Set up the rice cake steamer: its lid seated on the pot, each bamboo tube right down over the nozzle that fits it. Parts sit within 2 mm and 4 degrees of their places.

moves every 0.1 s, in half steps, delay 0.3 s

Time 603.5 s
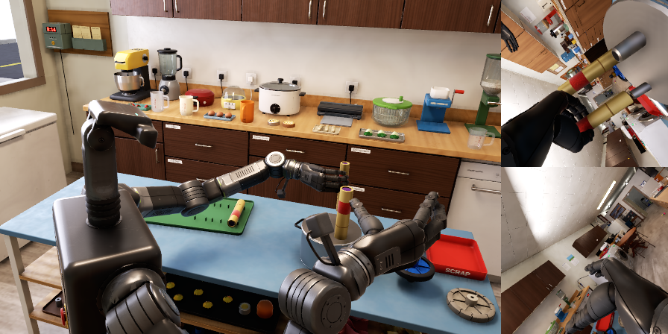C524 R558573395525488596594478473096t515488623i521606624m504606625r487607622l472604602e512659330 L578638549597507522478499598022t516471623i521434625m504434625r488435621l473436610e456651540

hold
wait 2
L494496501
hold
hold
L496498502
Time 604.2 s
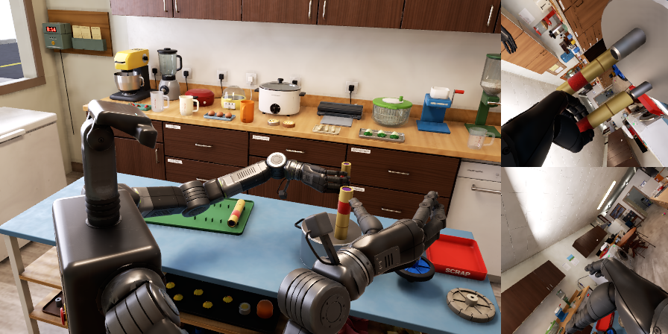C524 R558573395525488596594478473096t515488623i521606624m504606625r487607622l472604602e512659330 L579639549597506522478498598022t516471623i521434625m504434625r488435621l473436610e457651540

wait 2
L498498502502500502500
L498500504503500506500
L498504504503500506500
L496508502t498467486i500519494m500510497r501505499
L496510502
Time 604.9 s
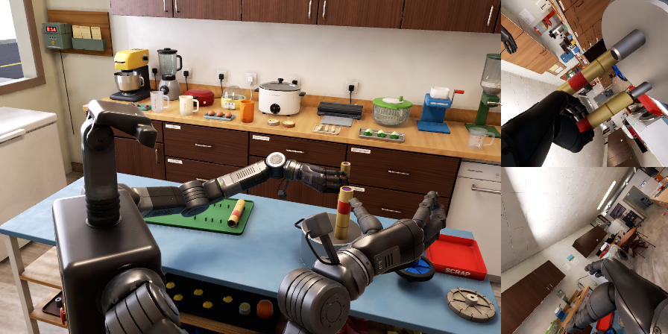C524 R558573395525488596594478473096t515488623i521606624m504606625r487607622l472604602e512659330 L578639549597507522478497598022t516471623i521434625m504434625r488435621l473436610e456651540

L498510502
L498514502
L498518502
L498516502
L498508502
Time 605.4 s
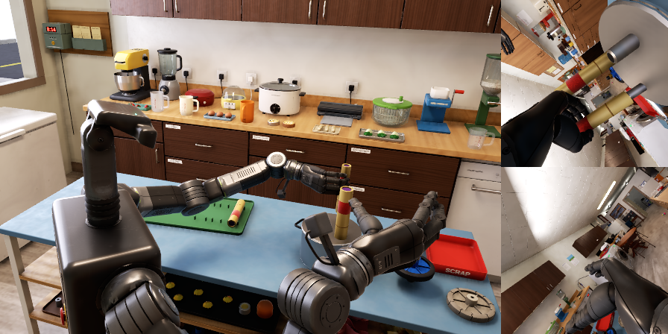C524 R558573394525488596594478473096t515488623i521606624m504606625r487607622l472604602e512659330 L578640549597509522478496598022t515471623i521434625m504434625r488434622l473436610e456651540

L496506500502500500500t501468486i499519493
L496508502
L496510502
L498510502
L498510500
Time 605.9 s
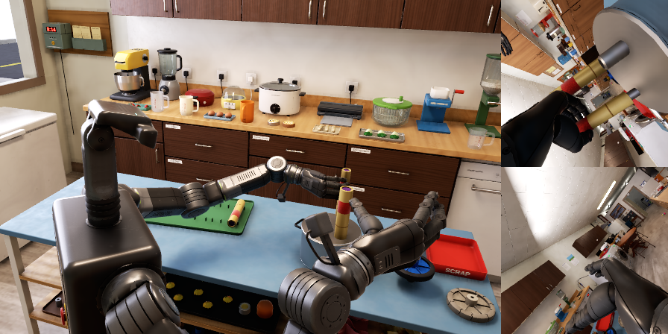C524 R558573395525488596594478473096t515488623i521606624m504606625r487607622l472604602e512659330 L579644549597509522478495597022t514471623i522434625m504434625r488434622l473436610e456653540

L498508500
L496508500
L496506502
L496506502t500483495i499510497m500506498r500503499
L498504502t499500500i500501500m500501500r500500501
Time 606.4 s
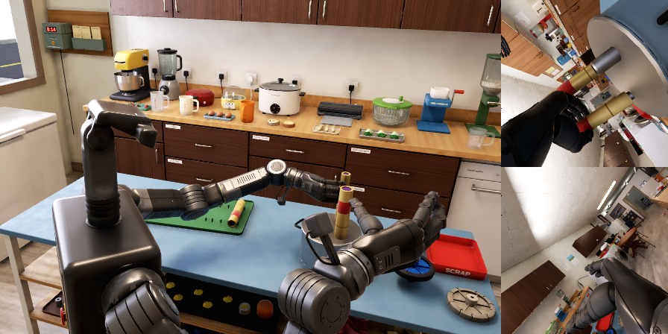C524 R558573395525488596594478473096t515488623i521606624m504606625r487607622l472604602e512659330 L579647549597509522478495597022t514471623i522434625m504434625r488434622l473436610e456654539

Lt500501500i500499500m500499500r500499500l500499500
Lt500501500i500498500m500498500r500498500l500498500
Lt500501500i500498500m500497500r500497499l500497500
Lt499502500i500497500m500497500r500497500l500496500
Lt500509500i500492500m500492500r500491500l500489500
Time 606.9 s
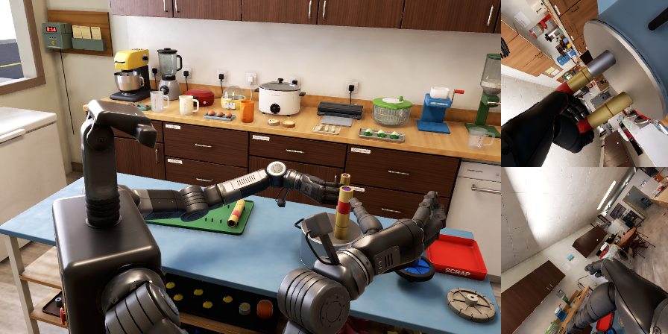C524 R558573395525488596594478473096t515488623i521606624m504606625r487607622l472604602e512659330 L579649549597509522478495597026t515473624i521433625m504433625r488434623l473436610e456655539

Lt500510500i500491500m500492500r500490500l500487500
Li500494500
hold
L496498500
L490498499
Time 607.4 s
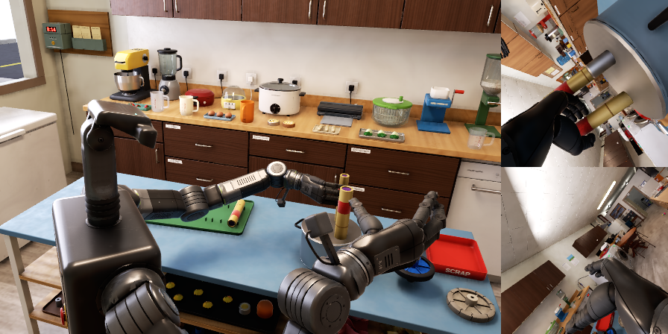C524 R558573395525488596594478473096t515488623i521606624m504606625r487607622l472604602e512659331 L579649549597509522478495597041t515481624i521425625m504425625r488425622l473424610e456655539

L482496498t500500501
L466498502498500500500
L449498509t500499500i500501500r500501500e448516531
L434502519494498503500l499501500
L427506528489494507500
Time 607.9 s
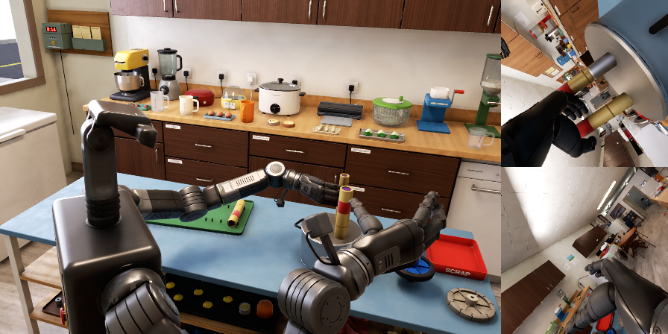C524 R558573395525488596594478473096t515488623i521606624m504606625r487607622l472604602e512659330 L577649549597509522478495597047t515484624i521422625m504423625r488421622l473420610e454656539

L428512534483492512500
L432518537478488516500
L436520537474486517500
L438522538472484519500
L440520538470484519500
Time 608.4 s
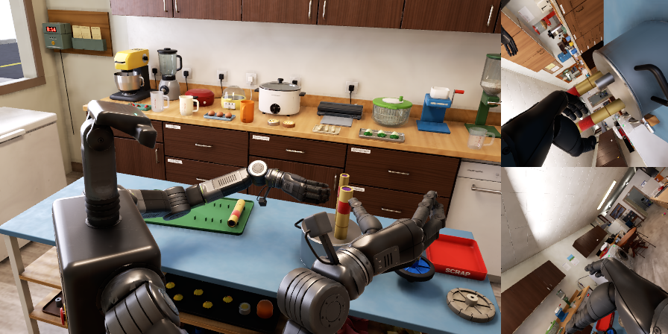C524 R558573395525488596594477473096t515488623i521606624m504606625r487607622l472604602e512659330 L562651554595516525474501597045t515483624i521423625m504423625r488422622l472421610e438660548

L438522538470484519500e441486522
L440522538470484519500e444482520
L438522538470484521500e446480518
L440522536470486521500e450482515
L440522538472484521500
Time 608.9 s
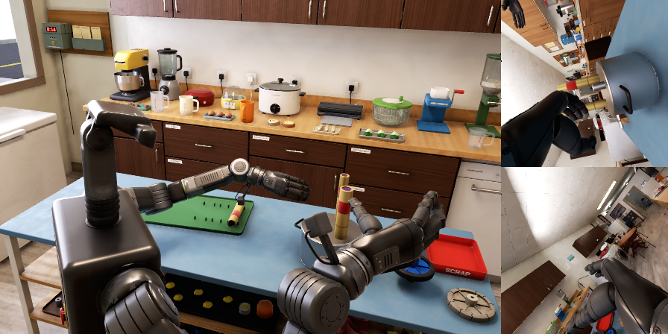C524 R558573395525488596594478473096t515488623i521606624m504606625r487607622l472604602e512659330 L545658564587538531460519590045t515483624i521423625m504423625r488422622l472421610e423659554

L439524540472484519500
L439524540470484519500
L439522540470484519500
L442522538470484521500
L442522538472484521500
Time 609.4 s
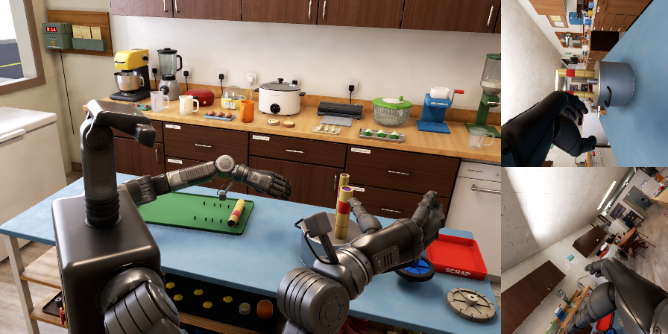C524 R558573395525488596594477473096t515488623i521606624m504606625r487607622l472604602e512659331 L529665573574561529443532576045t515483624i521423625m504423625r488422622l472421610e409654558

L441524540472484521500
L441524540472484521500
L441524540470484519500e475480503
L441524540470484519500
L441524540470484521500
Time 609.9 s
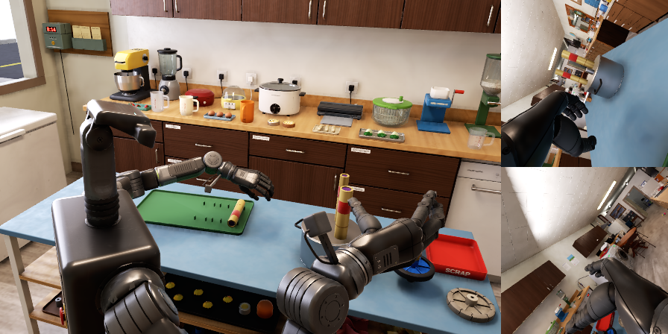C524 R558573395525488596594477473096t515488623i521606624m504606625r487607622l472604602e512659331 L513672583558579520427539557045t515483624i521423625m504423625r488422622l472421610e400650559

L441526540472484521500
L441524540472486521500
L446522536474486519500
L452520533476488516500
L463516524483490512500
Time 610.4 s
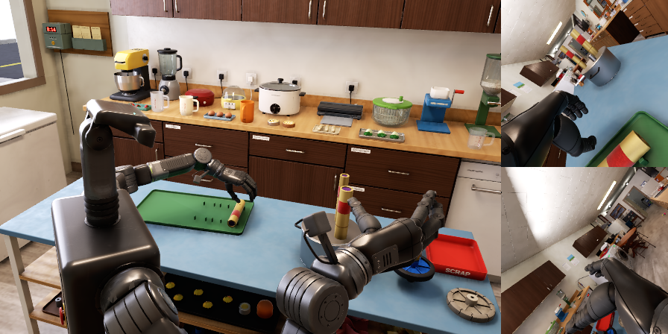C524 R558573395525488596594477473096t515488623i521606624m504606625r487607622l472604602e512659331 L498679593541591504414537535045t515483624i521423625m504423625r488422622l472421610e395646559

L478508516489494509500
L489502507493496505500
L496500502
hold
L500498500
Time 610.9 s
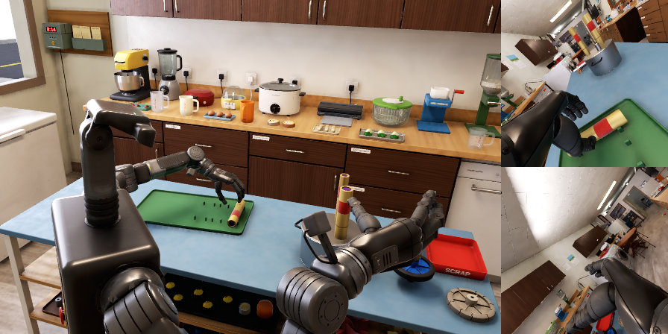C524 R558573395525488596594477473096t515488623i521606624m504606625r487607622l472604602e512659331 L486684600529595489407531520045t515483624i521423625m504423625r488422622l472421610e395645560

hold
L502502498
L504510498
L510522497502500500500
L515534496
L517542494
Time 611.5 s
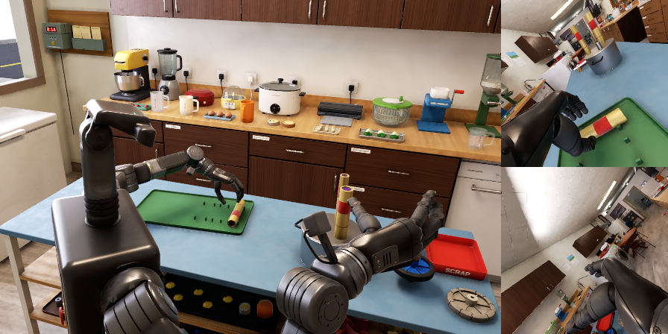C524 R558573395525488596594477473096t515488623i521606624m504606625r487607622l472604602e512659331 L486685600529595488406530518045t515483624i521423625m504423625r488422622l472421610e396645560

L515542496
L513536495t500497500i500504500m500504500r500504500l500503500
L508526497t500496500i500505500m500505500r500505500l500504500e508506499
L506516497t500496500m500505500r500505500
L502508498t500496500i500504500m500504500r499505500l500504500
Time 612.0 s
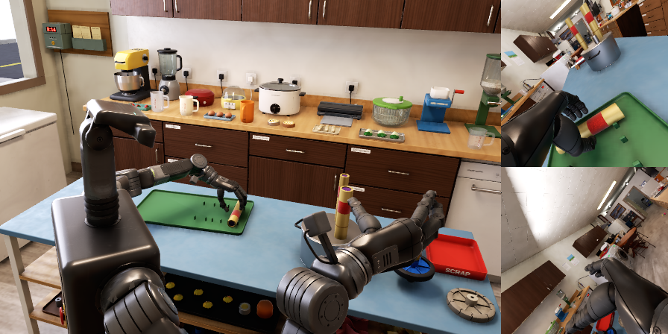C524 R558573395525488596594477473096t515488623i521606624m504606625r487607622l472604602e512659331 L489693599528595489406530519045t515483624i521423625m504423625r488422622l472421610e399650559

L502504498t500497500
Lt500496500
Lt501486498i499507499m500504499r500505500l500506500
Lt502474492i499514496m501508497r500506500l500507500
Lt504464485i499520493m501511496r501506498
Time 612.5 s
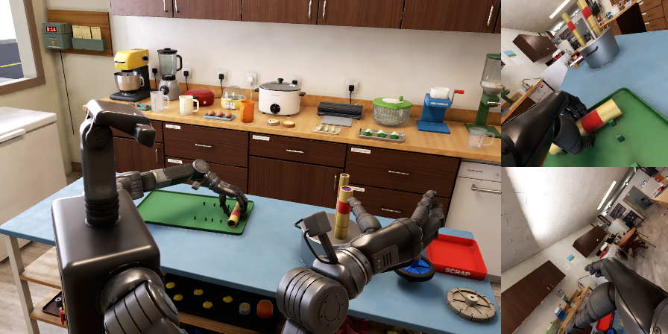C524 R558573395525488596594477473096t515488623i521606624m504606625r487607622l472604602e512659331 L490698599528595489406530519034t515478624i521430625m504429625r487429622l472426610e400651559

Lr501508498
L500494500t504465485i499520493m500511496l500502500
L498480500m500511497r501507498
L498462500
L496436500t503465485i500521493
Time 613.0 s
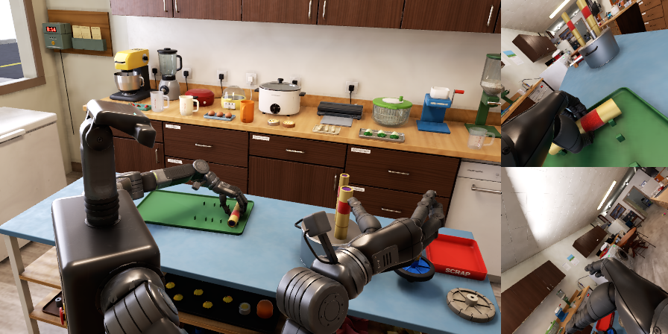C524 R558573395525488596594477473096t515488623i521606624m504606625r487607622l472604602e512659331 L490698599528595489406530519027t515474624i521432625m504431625r487432622l472434610e400651559

L496422500
L496434502
L498456500
L500478500t500465485r500504499
hold
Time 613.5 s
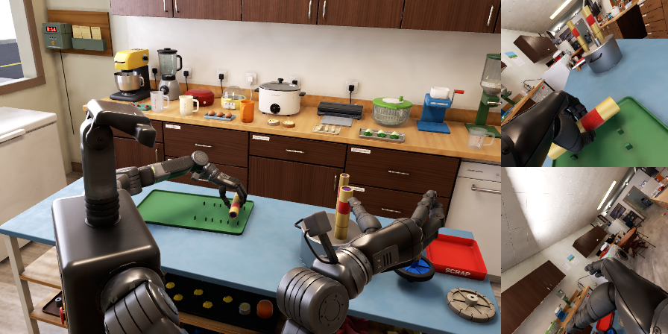C524 R558573395525488596594477473096t515488623i521606624m504606625r487607622l472604602e512659331 L490687599528595489406530519027t517473624i520432625m504433625r488434621l472435610e398647560

hold
hold
hold
hold
L500498498
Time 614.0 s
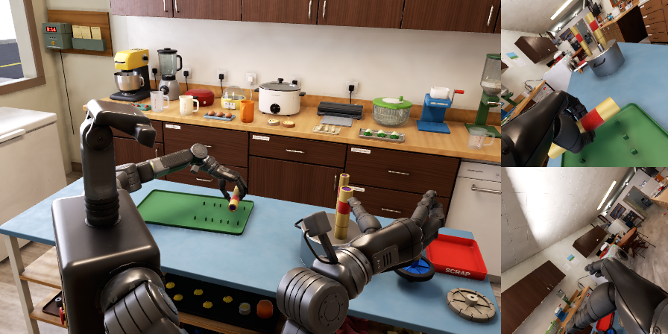C524 R558573395525488596594477473096t515488623i521606624m504606625r487607622l472604602e512659331 L490682599528595489406530519027t517473624i520432625m504432625r487433622l472435610e398645560

L502498496t499465485r500505499
hold
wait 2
L504494496496500500500
L511488491492498501500
L522478482484498500500
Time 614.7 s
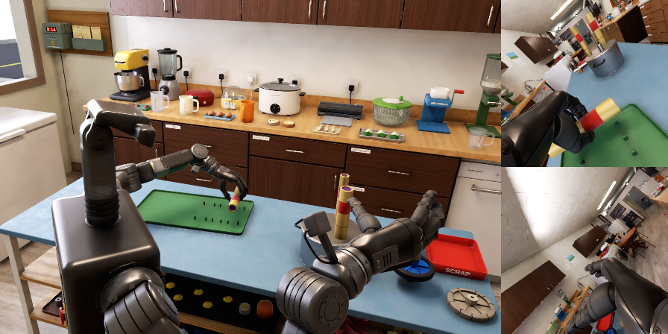C524 R558573395525488596594477473096t515488623i521606624m504606625r487607622l472604602e512659331 L490682599528595489406530519027t516473624i520432625m504432625r487433622l472435610e398645560

L531470475476496499500
L539462470470494499500
L544460466466494500500
L548456461462494500500
L548456461460492500500e538494502
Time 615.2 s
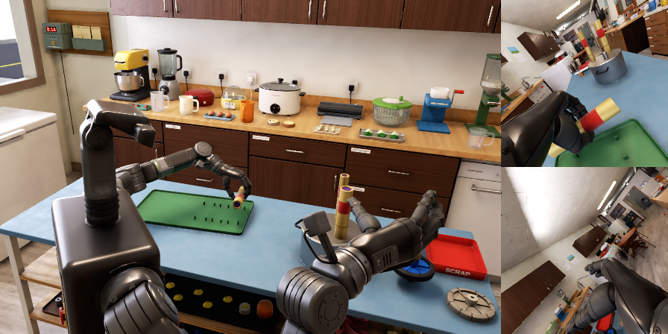C524 R558573395525488596594477473096t515488623i521606624m504606625r487607622l472604602e512659331 L495677595529593477406532512027t516473624i520432625m504432625r487433622l472435610e402645560

L548456461460492500500
L546458463462492500500t499465485i501521493r501507498
L546458461462494500500
L546458463462494500500
L548458461462492500500
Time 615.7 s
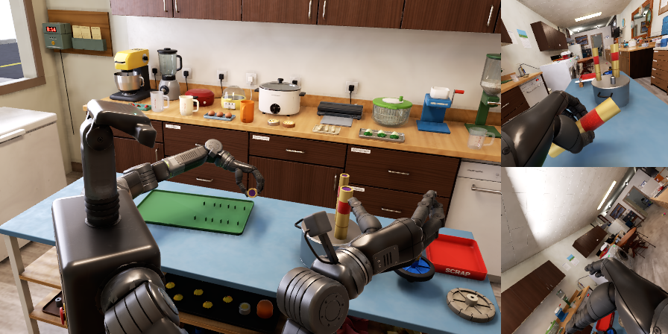C524 R558573395525488596594477473096t515488623i521606624m504606625r487607622l472604602e512659331 L507666584531580449406533495027t516473624i520432625m504432625r487433622l472435610e411645560

L546458461462492500500i499519494
L546458461462494500500
L546460461462494500500
L546460461462492500500
L544460461462492500500e517506496
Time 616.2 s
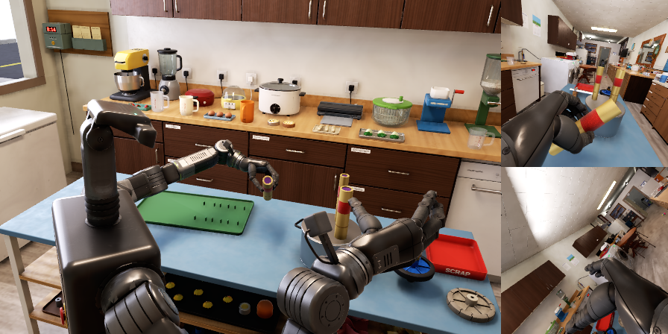C524 R558573395525488596594477473096t515488623i521606624m504606625r487607622l472604602e512659331 L520655573535558427407528478027t515474624i522432625m504432625r487432622l472435610e419646559

L545458459462492500500
L545460459462492500500
L547464457462494500500
L551468453464494498500
L558480446468494499500
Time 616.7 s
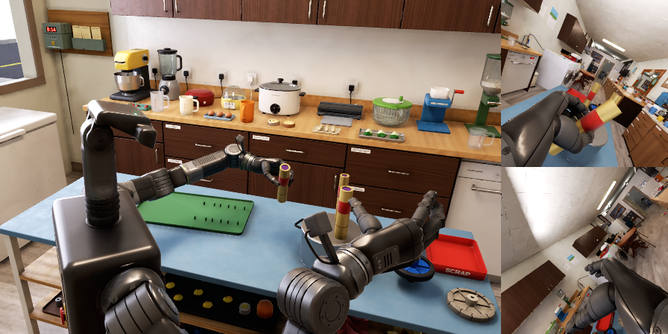C524 R558573395525488596594478473096t515488623i521606624m504606625r487607622l472604602e512659330 L533644563540531414408518464027t515474624i522432625m504432625r487432622l472435610e425648557

L565490443470494501500
L565500441474494501500e538516480
L558504448478496500500
L540506460486496499500
L525504475492498499500
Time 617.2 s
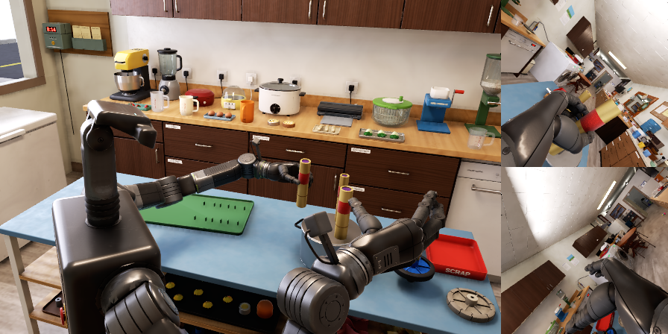C524 R558573395525488596594478473096t515488623i521606624m504606625r487607622l472604602e512659330 L548638549544504410410506456027t515474624i522432625m504432625r487432622l472435610e433653553

L509500489496498500500t501465485l501500500
L502498498
hold
hold
L496498500
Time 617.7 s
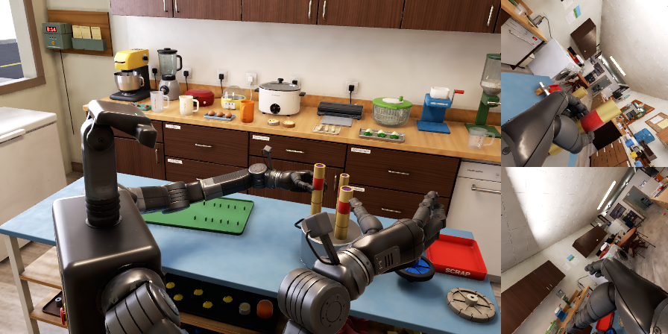C524 R558573395525488596594478473096t515488623i521606624m504606625r487607622l472604602e512659330 L557639542546495411411502454027t515474624i522432625m504432625r487432622l473435610e440656549

L496500500
L496504500502500500500
L498506500
L498508500502500502500
L496508500
L496508500
L498510500
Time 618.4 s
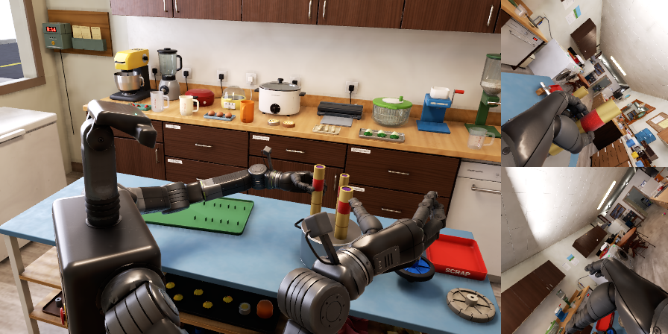C524 R558573395525488596594478473096t515488623i521606624m504606625r487607622l472604602e512659330 L557640542546496412411502453027t515474624i522432625m504432625r487432622l473435610e439656549

L498510500
L498508500t502465485l499500500
L498508500
L498508500
L496510500
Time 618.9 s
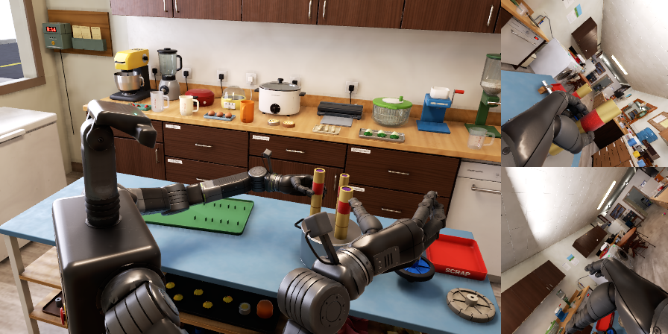C524 R558573395525488596594478473096t515488623i521606624m504606625r487607622l472604602e512659330 L557643542546497412411501453027t515474624i522432625m504432625r487432622l473435610e439657549

L496510500
L498510500
L498508500
L498508500
L498510502
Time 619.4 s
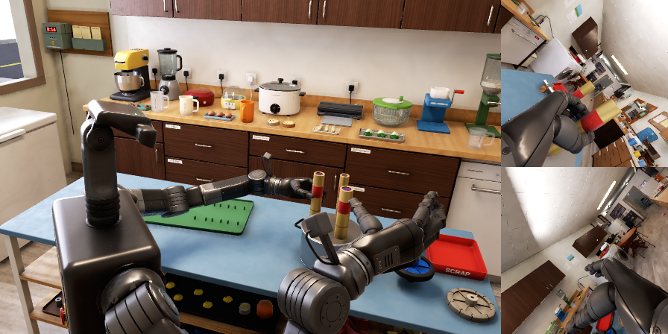C524 R558573395525488596594478473096t515488623i521606624m504606625r487607622l472604602e512659330 L557646542546497412412501453027t515474624i522432625m504432625r487432622l472435610e439659548

L498510502
L498508500
L498506500
L496506500
L496504500
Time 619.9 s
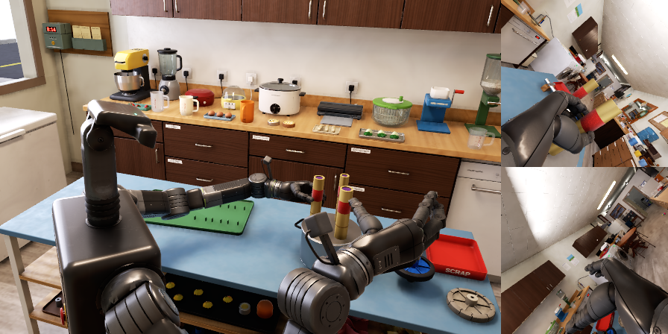C524 R558573395525488596594478473096t515488623i521606624m504606625r487607622l472604602e512659330 L557649542546497412411501453027t515474624i522432625m504432625r487432622l472435610e440660547

hold
hold
L500500500
L500500498
L500500496
L500500496
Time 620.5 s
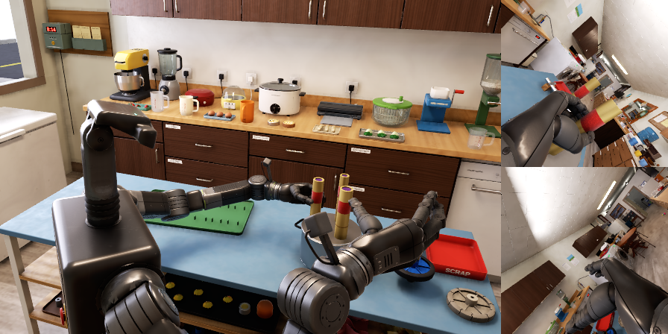C524 R558573395525488596594478473096t515488623i521606624m504606625r487607622l472604602e512659330 L557651542546497412412502453027t515474624i522432625m504432625r487432622l472435610e440661546

L500500496
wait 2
L500498498
L500498496
L500496496
hold
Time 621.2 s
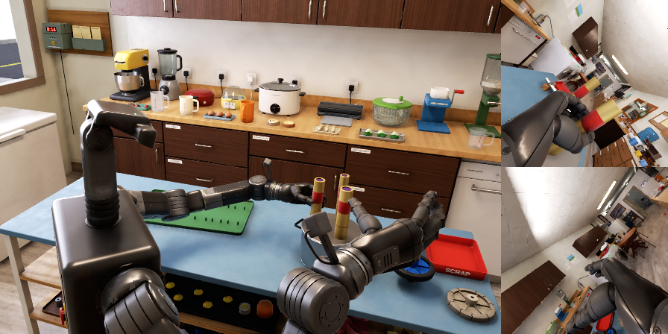C524 R558573395525488596594477473096t515488623i521606624m504606625r487607622l472604602e512659331 L557651541547497412412502453027t515474624i522432625m504432625r487433622l472435610e440661546

L498496498
hold
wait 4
L496494502
hold
hold
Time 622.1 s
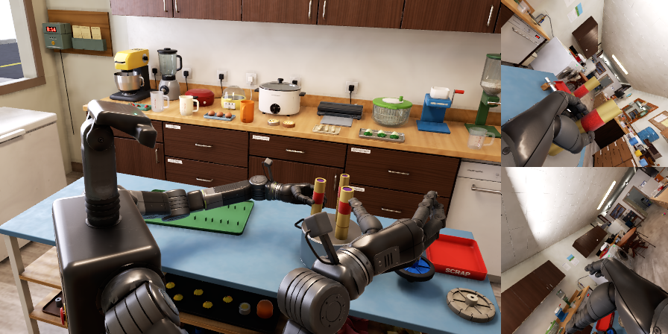C524 R558573395525488596594478473096t515488623i521606624m504606625r487607622l472604602e512659330 L557651541546497411411501454027t515474624i522432625m504432625r487433622l472435610e440661546

hold
L498500502
L498502502t501473491i498515496m500508498r500506498
L496502502t500490498i499505499m500503499r500502499
Lt500501500i501500500m500499500r500499500l500499500
Lt500501500i501499500m500499500r500499500l500498500
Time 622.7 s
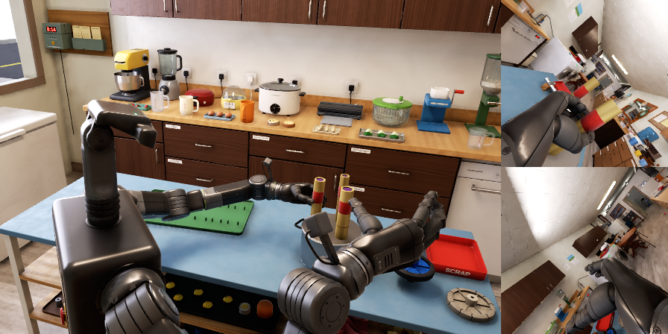C524 R558573395525488596594478473096t515488623i521606624m504606625r487607622l472604602e512659330 L557650541546497412411501453027t515474624i522432625m504432625r487433622l472435610e440661546

Lt500501500i501498500m500498500r500498500l500497500
Lt500501500i500497500m500497500r500497500l500497500
Lt500506500i500494500m500495500r500494500l500493500
Lt500511500i499489500m500490500r500490500l500487500
Li499491500r500491500l500488499
Lt499505500i499496500l500492499
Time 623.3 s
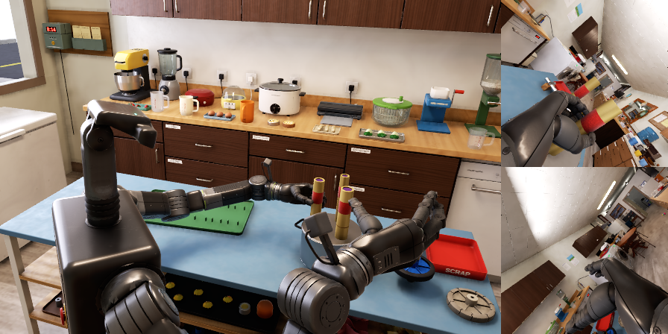C524 R558573395525488596594478473096t515488623i521606624m504606625r487607622l472604602e512659330 L557651541546497411411501454033t516477624i522429625m504430625r487430622l472432610e440661546

hold
hold
hold
hold
L495498508
L488498517
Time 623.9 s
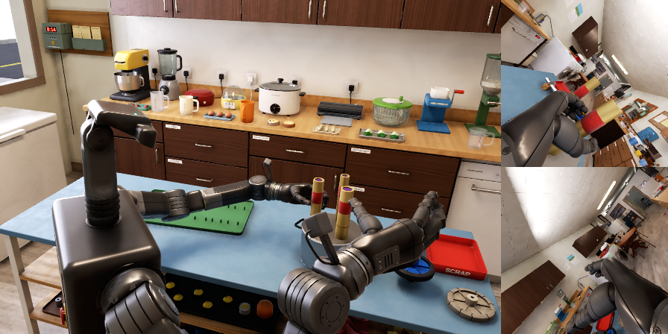C524 R558573395525488596594478473096t515488623i521606624m504606625r487607622l472604602e512659330 L557651541546497412411501453053t515487624i521420625m504420625r487419622l472418609e440661546

L474494531e485490512
L460490540t500502500i500497500m500498500r500497500l500498500e470488521
L441482542t500508500i500492500m500492500r500492500l500492500e451492525
L426478536t500508500i500491500m500491500r500491500l500491500e439506522
L423470528e433506521
L428472516
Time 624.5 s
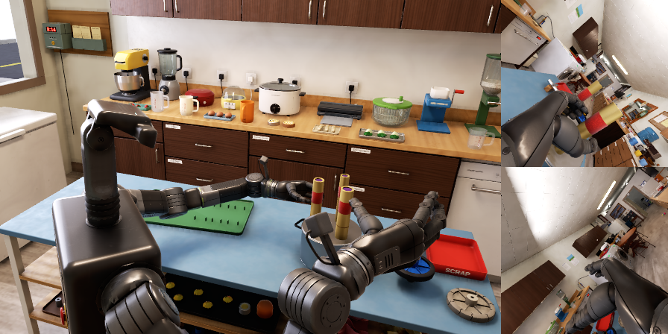C524 R558573395525488596594478473096t515488623i521606624m504606625r487607622l472604602e512659331 L553650546547497412412501453053t515487624i521420625m504419625r487419622l472417609e437660548

L445476508
L465484504
L484492502
hold
hold
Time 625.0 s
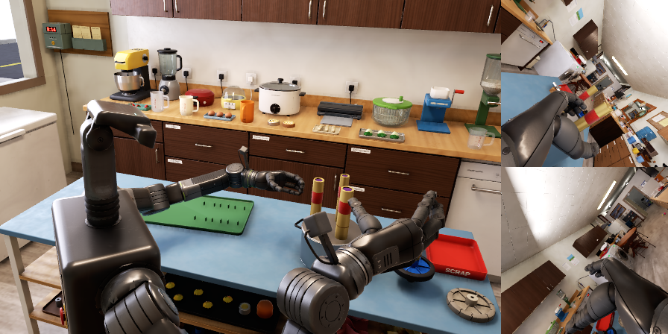C524 R558573395525488596594477473096t515488623i521606624m504606625r487607622l472604602e512659331 L536644553547497412412501453070t515495624i521411625m504410625r487410622l473410609e421660554

hold
hold
hold
hold
hold
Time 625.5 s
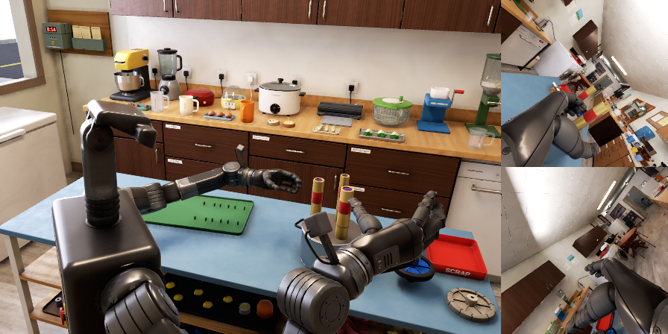C524 R558573395525488596594478473096t515488623i521606624m504606625r487607622l472604602e512659330 L534643553546497412412501453070t515495624i521411625m504410625r487410622l473410609e419660554

hold
hold
hold
hold
hold
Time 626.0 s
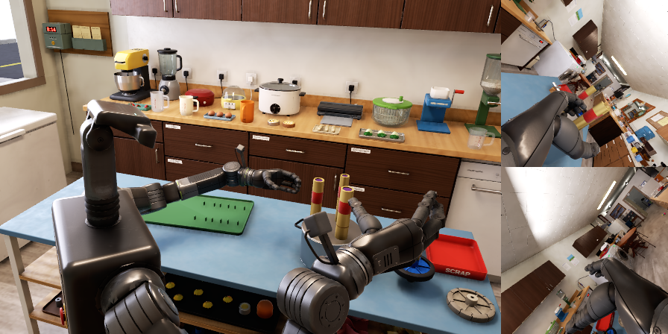C524 R558573395525488596594477473096t515488623i521606624m504606625r487607622l472604602e512659330 L534643553546497412411501453070t515495624i521411625m504410625r487410622l473410609e419660554

done
